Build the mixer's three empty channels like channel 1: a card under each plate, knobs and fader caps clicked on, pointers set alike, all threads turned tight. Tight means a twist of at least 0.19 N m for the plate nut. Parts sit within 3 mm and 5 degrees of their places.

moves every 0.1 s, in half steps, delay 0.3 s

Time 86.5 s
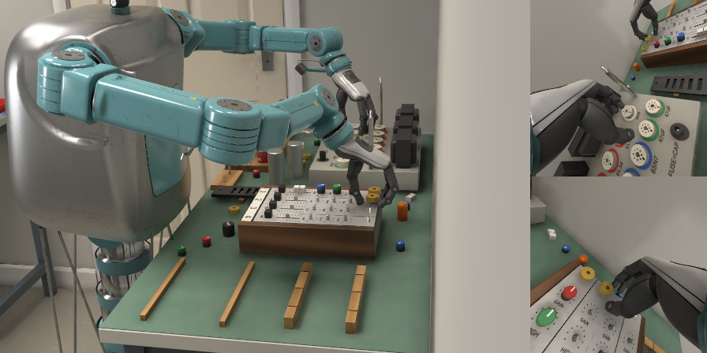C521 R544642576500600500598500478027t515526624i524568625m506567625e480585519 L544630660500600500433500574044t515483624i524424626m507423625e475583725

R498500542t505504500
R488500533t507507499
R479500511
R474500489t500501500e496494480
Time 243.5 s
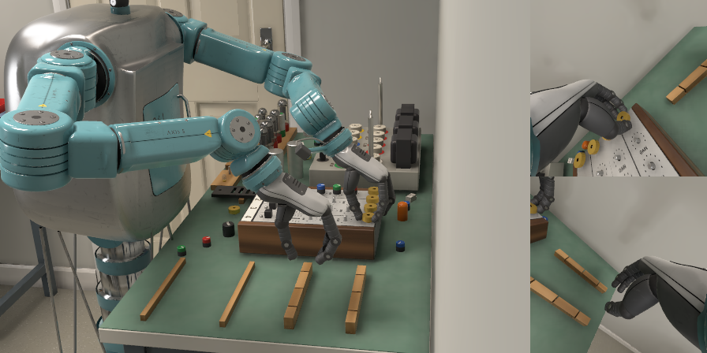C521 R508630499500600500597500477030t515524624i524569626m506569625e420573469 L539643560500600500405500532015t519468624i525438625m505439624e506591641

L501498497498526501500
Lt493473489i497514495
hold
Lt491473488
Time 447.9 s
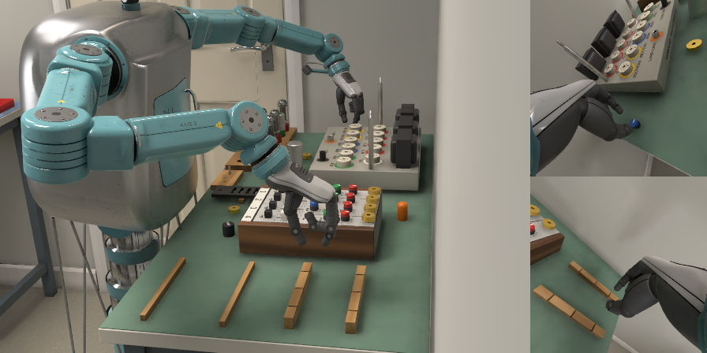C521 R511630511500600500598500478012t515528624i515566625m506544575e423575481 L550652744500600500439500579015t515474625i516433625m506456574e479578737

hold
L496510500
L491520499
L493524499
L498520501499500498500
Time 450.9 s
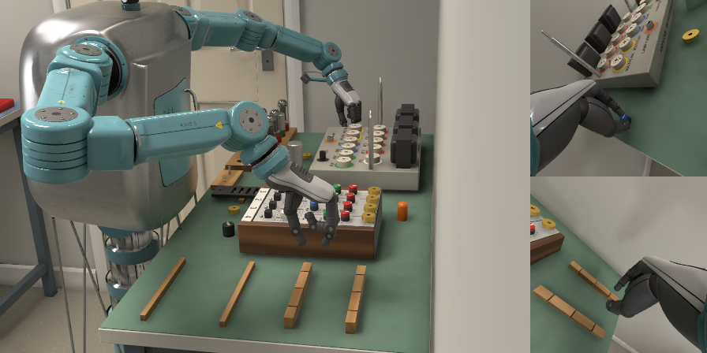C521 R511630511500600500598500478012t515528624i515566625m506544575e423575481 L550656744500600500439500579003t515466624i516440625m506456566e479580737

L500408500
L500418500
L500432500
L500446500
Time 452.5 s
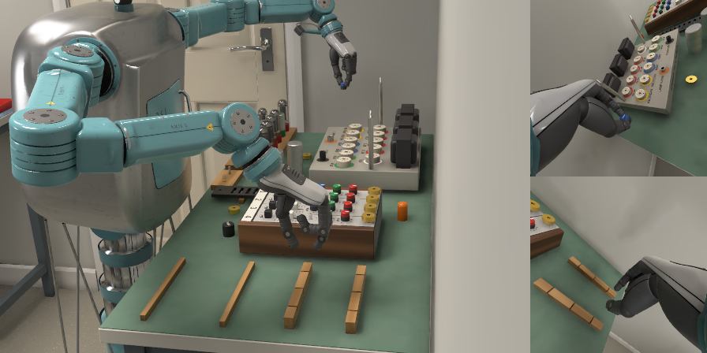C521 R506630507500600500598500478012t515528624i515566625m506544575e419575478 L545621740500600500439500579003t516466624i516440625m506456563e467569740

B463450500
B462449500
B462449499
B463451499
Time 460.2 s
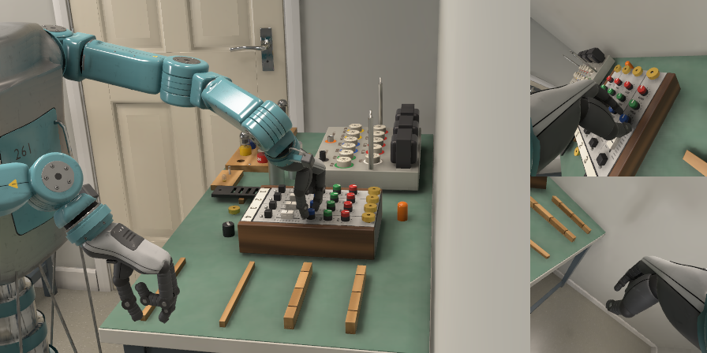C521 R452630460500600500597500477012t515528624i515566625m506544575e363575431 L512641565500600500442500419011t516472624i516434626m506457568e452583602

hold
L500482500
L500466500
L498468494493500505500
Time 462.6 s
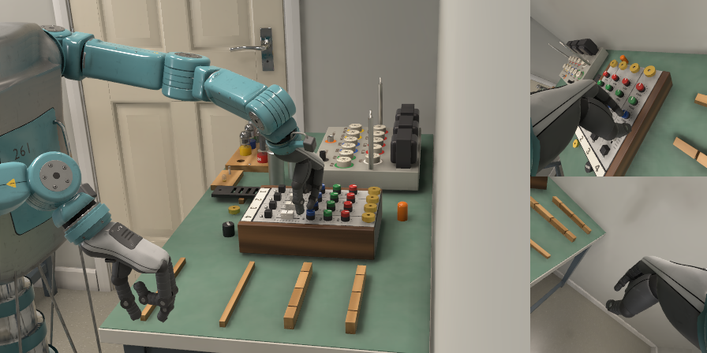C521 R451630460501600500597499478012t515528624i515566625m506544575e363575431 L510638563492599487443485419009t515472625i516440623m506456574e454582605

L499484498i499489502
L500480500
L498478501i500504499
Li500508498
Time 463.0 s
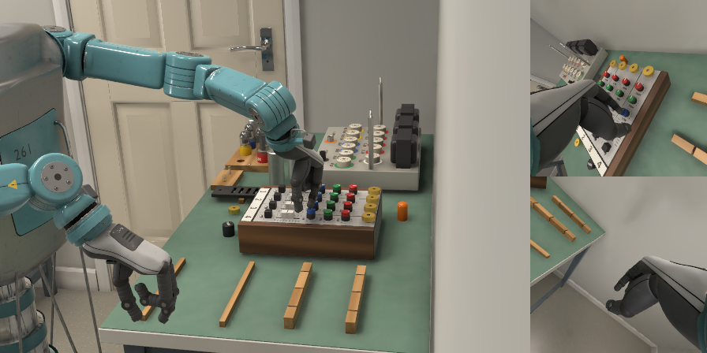C521 R452631460500600500597500477012t515528624i515566625m506544575e363575431 L510636562490599486443483420014t515472625i515429627m506456574e454581605

L500496500
Li500504499
hold
L503500501502500499500
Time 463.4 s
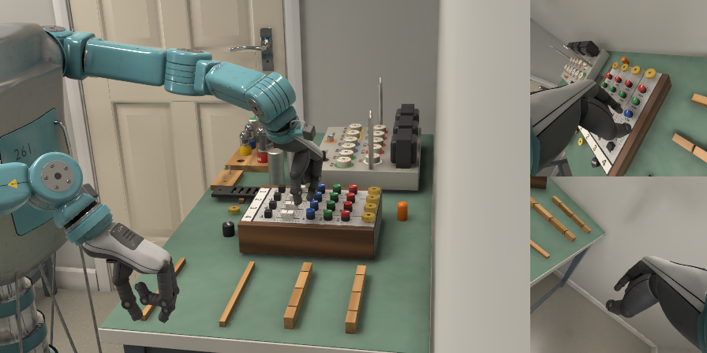C521 R452630460500600500597500477012t515528624i515566625m506544575e363575431 L509633562490598486443483420013t515472624i515432626m506456574e454579606

L510500509510502494500
L515504515518506486500
L512520514518506486500
L506534508515504489500
L501536502510502494500
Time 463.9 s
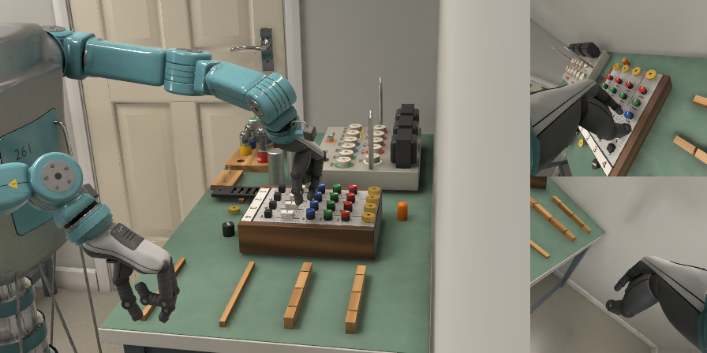C521 R452630460500600500597500477012t515528624i515566625m506544575e363575431 L510633563492599489442486420012t515472625i515434626m506456574e454579605

L499528498
L500514500
L501504502
hold
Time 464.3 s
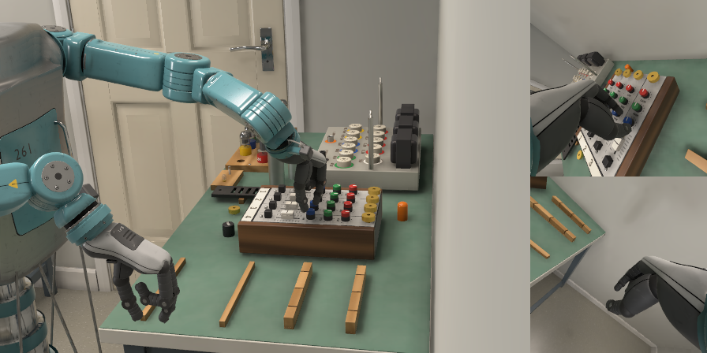C521 R452630460500600500597500477012t515528624i515566625m506544575e363575431 L512638565499600500439500421012t515472625i515434626m506456574e453582603

hold
Lt500497500i500503500
Lt500495500i500506500
Lt500495500
Lt500495500i501506500
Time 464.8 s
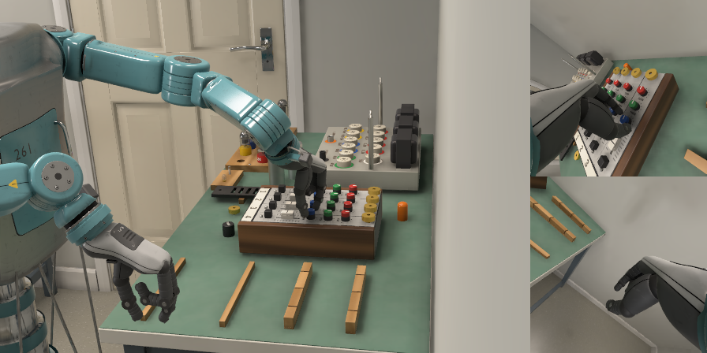C521 R452630460500600500597500478012t515528624i515566625m506544575e363575431 L512640565500600500439500421012t515472625i515434626m506456574e453583603

Lt500499500i500502500
Lt501495498i501506498m500500499
Lt501490497i502510497m500500497
Lt501488496i502512496
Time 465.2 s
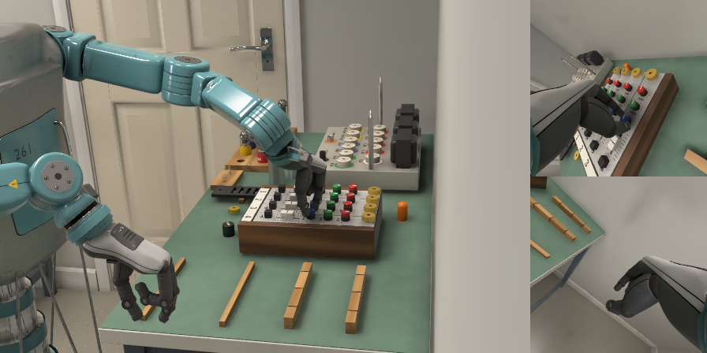C521 R452630460500600500597500477012t515528624i515566625m506544575e363575431 L512640565500600500439500421005t515468625i515439626m506456574e453583603

Lm500500497
Lt502488496i502512496m500500497
Lm500500497
Lm500500497
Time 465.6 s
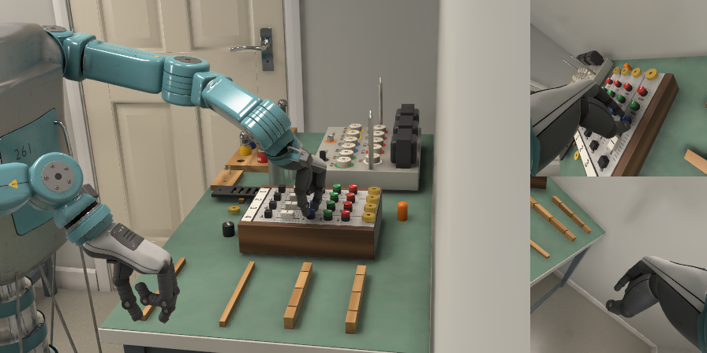C521 R452630460500600500597500477012t515528624i515566625m506544575e363575431 L512640565500600500439500421004t515467624i516441626m507456571e453583603

hold
Lm500500497
L499502498500496500500
L499504498500492500500
L500504500500492500500m500500497
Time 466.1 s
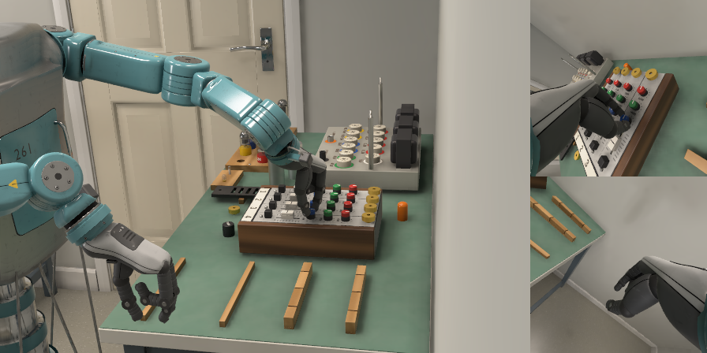C521 R452630460500600500597500477012t515528624i515566625m506544575e363575431 L512640565500600500439500421003t515467624i516440626m507456568e453583603

hold
hold
Lt502491498i501509497
Lt500497499i500503499m500500501
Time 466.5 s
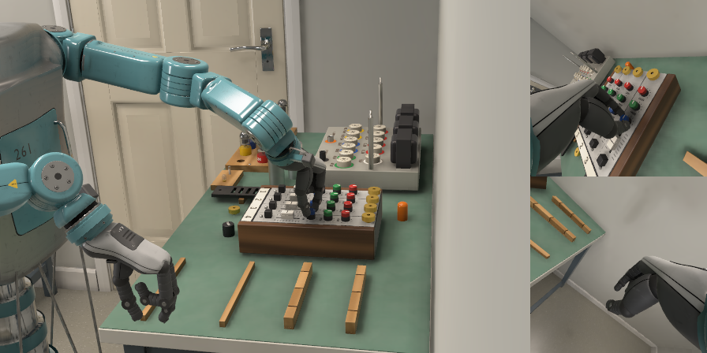C521 R452630460500600500597500477012t515528624i515566625m506544575e363575431 L512641565500600500442500418003t515466624i516440626m507456565e452583601

Lt500501500i500499500
Lt500501500i500499500
L500502500t500502500i500498500
Lt500502500i500498500
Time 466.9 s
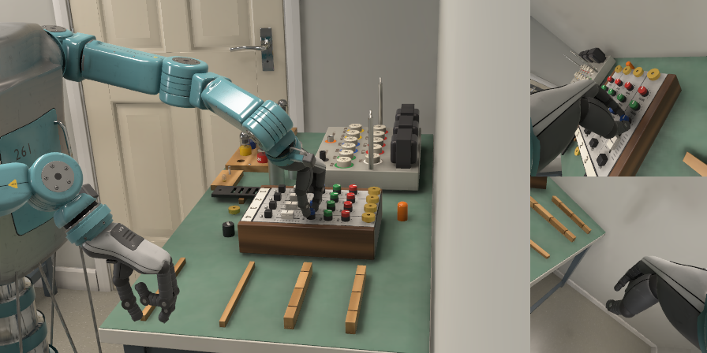C521 R452630460500600500597500477012t515528624i515566625m506544575e363575431 L512641565500600500443500418004t515467624i516440626m507456563e452583601

Lt500504500i500496500
Lt501502500i500496500m500500502
Li499497500m500502504
Lm500500506
Lm500500506
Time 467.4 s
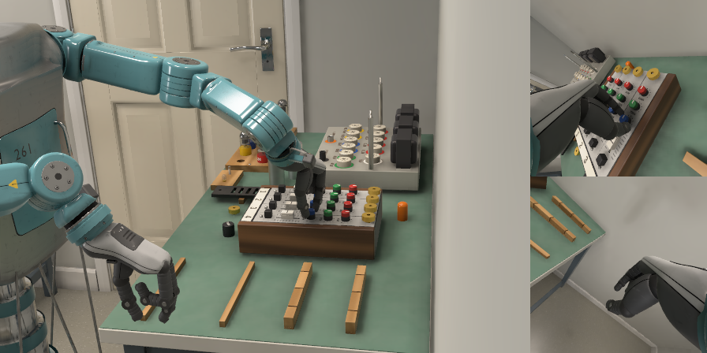C521 R452630460500600500597500478012t515528624i515566625m506544575e363575431 L512641565500600500443500418009t515470624i516437626m507456564e452583601

Lt500501500m500500505
hold
Lm499500502
Lm499500502
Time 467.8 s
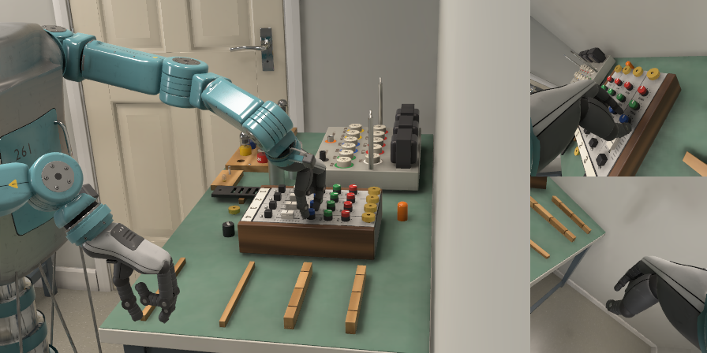C521 R452630460500600500597500477012t515528624i515566625m506544575e363575431 L512641565500600500443500418011t515472624i515434626m507456570e452583601

L500498500
L500482500
L499466498498500501500e506476510
L496468495492500506500
L490482491485500511500
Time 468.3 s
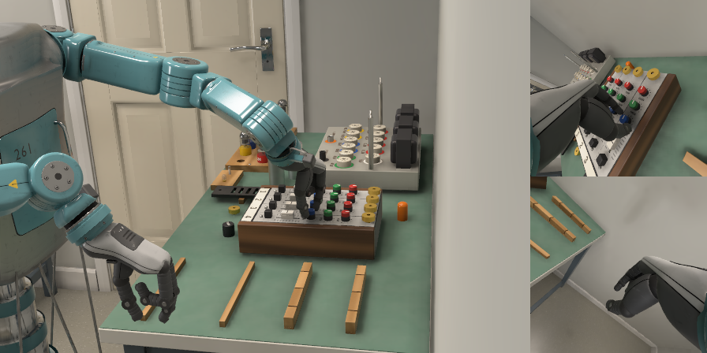C521 R452630460500600500597500477012t515528624i515566625m506544575e363575431 L512640565500600500443500418012t515472624i515434626m506457574e452583601

L488494488481500512500
L489502489481500512500
L492504492489500509500
L497506499
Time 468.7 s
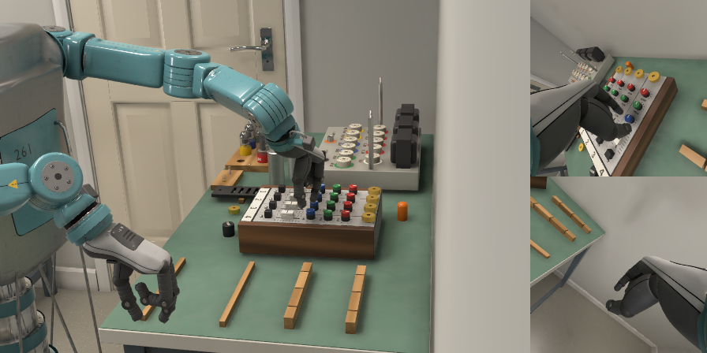C521 R452630460500600500597500478012t515528624i515566625m506544575e363575431 L511635564495600493443491418012t515472624i515434626m506457574e454580604

L500508500
L500510500
L500512500
L500512500
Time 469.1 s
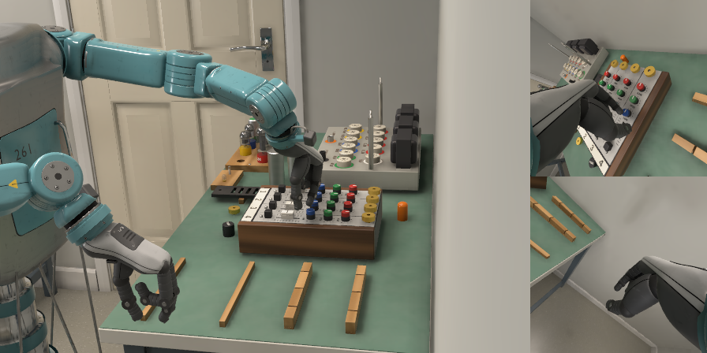C521 R452630460500600500597500477012t515528624i515566625m506544575e363575431 L509636562490598486444483419012t515472624i515434626m506457574e454580606

L500516500
L499522498
L499526498
L497532497499502503500
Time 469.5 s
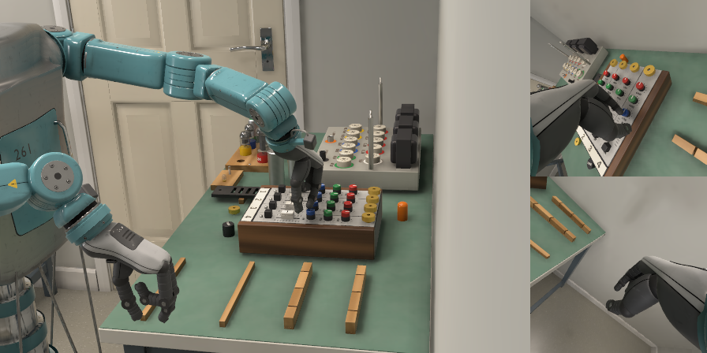C521 R452630460500600500597500477012t515528624i515566625m506544575e363575431 L510637562490599486444483419011t515472624i515435625m506457574e454581606

L496538495i499496501
L496540495i499494501
L495540493i499492502
L494536492i499490503
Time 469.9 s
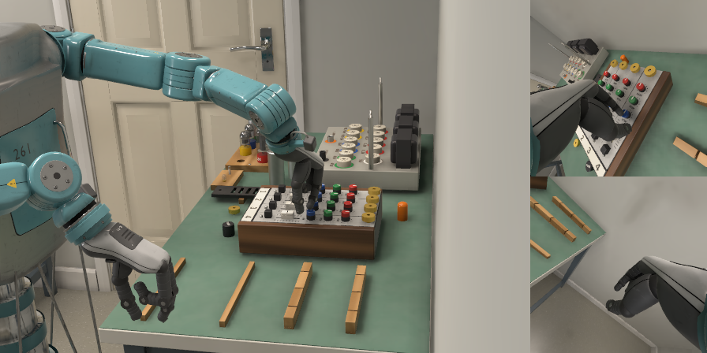C521 R451630460500600500597500478012t515528624i515566625m506544575e363575431 L510638563492599487443485419009t515472624i516439624m506457574e454582605

L494520490i499489504
L494502492i498488504
L495490493i499489504
L499480498i499491502
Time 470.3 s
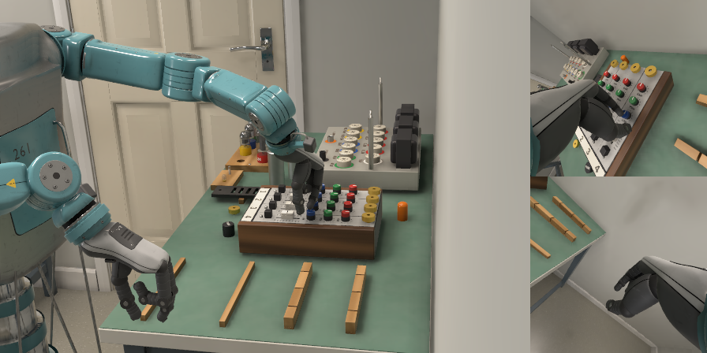C521 R451630460500600500597499478012t515528624i515566625m506544575e363575431 L510638563492599487443485419009t515472624i516439623m506457574e454582606

L500476500
L498478501i500504499
L500488500i501507498
hold
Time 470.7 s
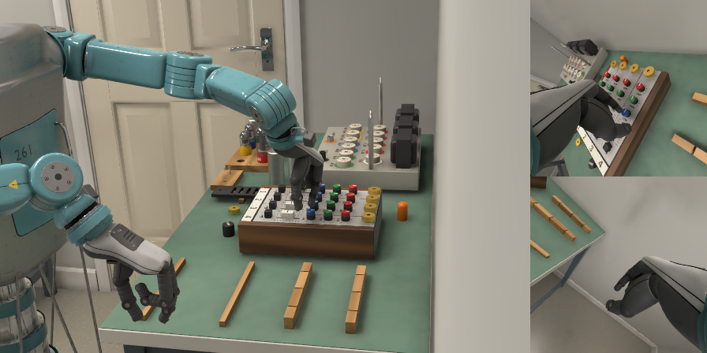C521 R452630460500600500597500477012t515528624i515566625m506544575e363575431 L510635562490599486443483420015t515472624i515428627m506457574e454581606

Li500503499
hold
Rt500495500i500504500 L499500503t500504500i500496500
Rt500490500i500509500 L496500521502508499500t500510500i500490500
Rt501489500i500510500 L490498543501520497500t500511500i500490500e511500573
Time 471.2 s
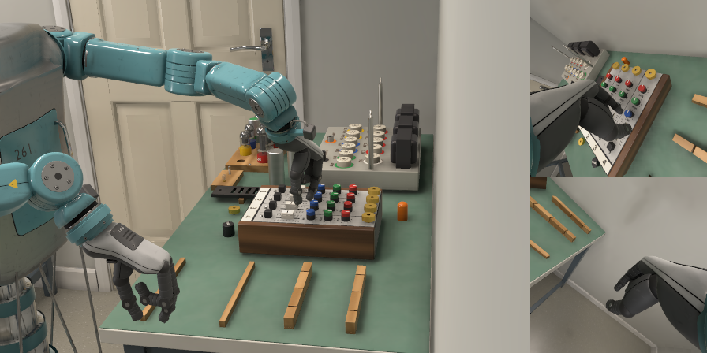C521 R452630460500600500597500477012t515528624i515566625m506544575e363575431 L509633562490598486443483420012t515473624i516434625m506457574e454579606

Rt500492500 L486498571503532497500e509500609
L481498590503540497500t500503500e500502630
L477498601505544496500e489498639
L474498604505548496500e475492638
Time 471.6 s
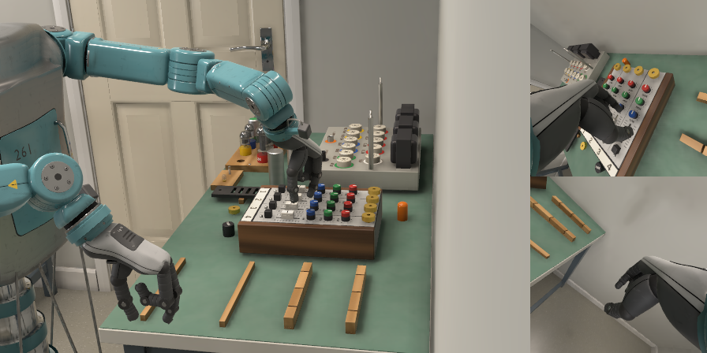C521 R452630460500600500597500478024t515520624i515574625m506544575e363575431 L508633567490599487438484423024t515480624i516425625m506457574e456580614

L473496607505548496500
L473496607502548495500
L473498607502548495500
L474498608502548495500
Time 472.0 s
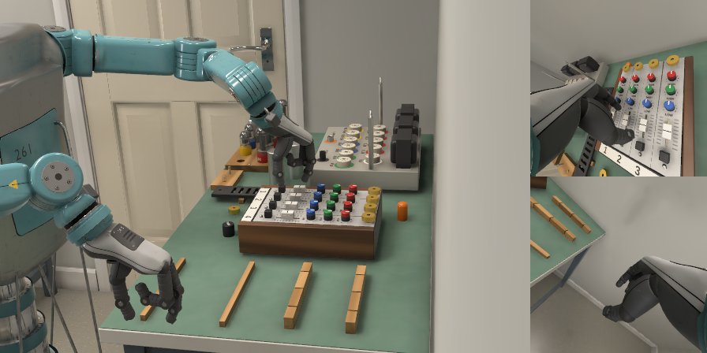C521 R452630460500600500597500478029t515516624i515577625m506544575e363575431 L504632588491599494416489447029t515484624i515423625m506457574e454579643

L476496608502548495500
L475496606501546493500
L478498598500542494500
L480498586500538496500
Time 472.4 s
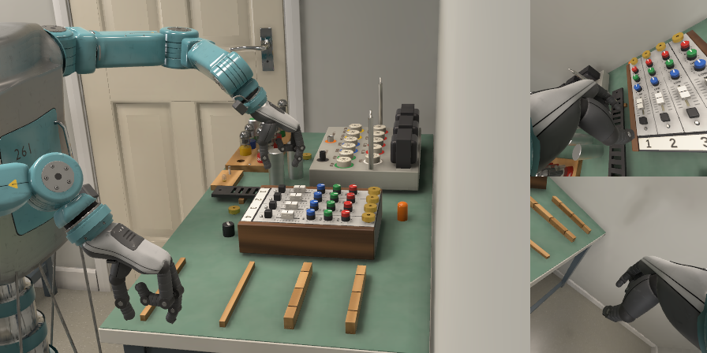C521 R452630460500600500597500478029t515516624i515577625m506544575e363575431 L499631611494600499402494480029t515484624i515423625m506457574e440577670

L485498569500530496500
L490498550498522496500
L494498528499512498500
hold
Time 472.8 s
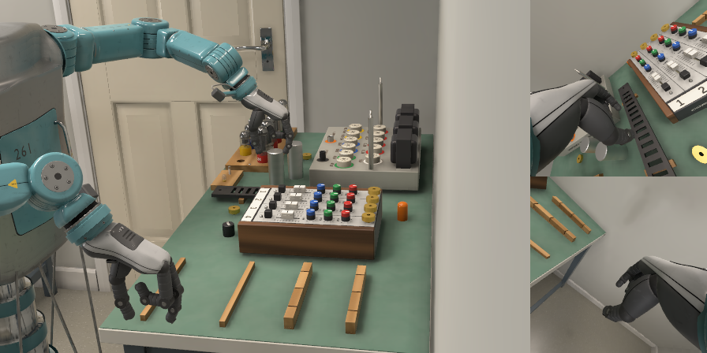C521 R452630460500600500597500478029t515516624i515577625m506544575e363575431 L494631632499600500401499512029t515484624i515423625m506457574e420573687

hold
hold
hold
hold
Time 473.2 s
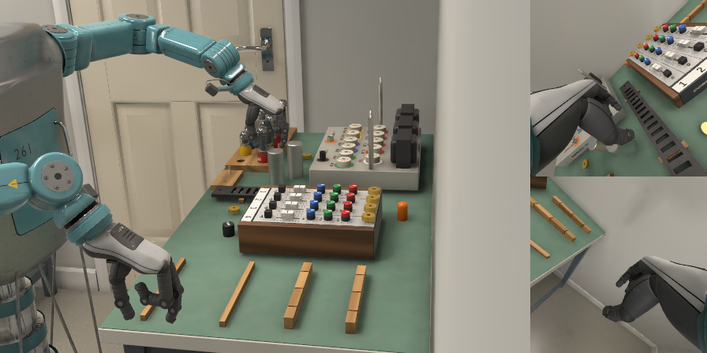C521 R452630460500600500597500477029t515516624i515577625m506544575e363575431 L493630639501600500402501522029t515484624i515423625m506457574e414572691

R501500502 L499502498
hold
hold
hold
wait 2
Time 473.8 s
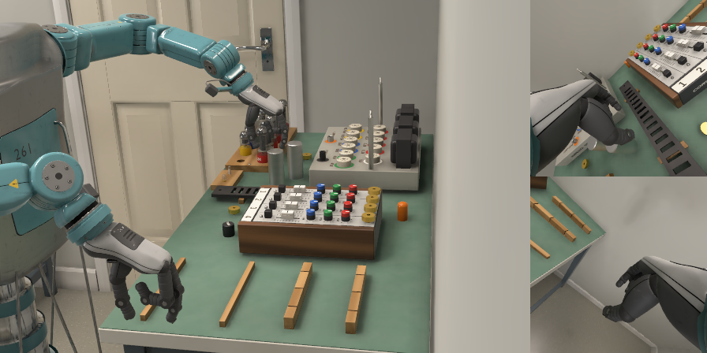C521 R452630460500600500597500477029t515516624i515577625m506544575e364575431 L493631638501600500402501522029t515484624i515423625m506457574e414572691

hold
hold
hold
hold
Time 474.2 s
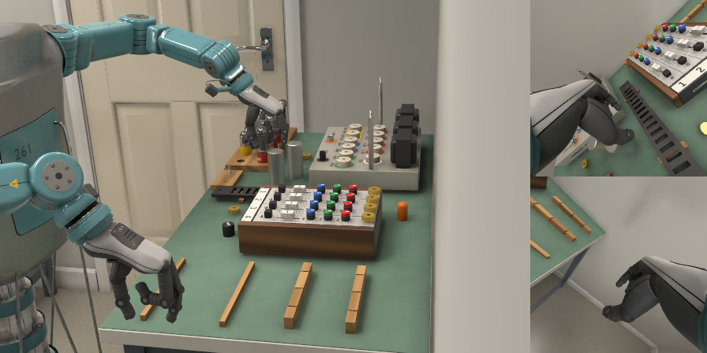C521 R452630460500600500597500478029t515516624i515577625m506544575e364575431 L493631638500600500402501522029t515484624i515423625m506457574e414572691

hold
hold
hold
hold
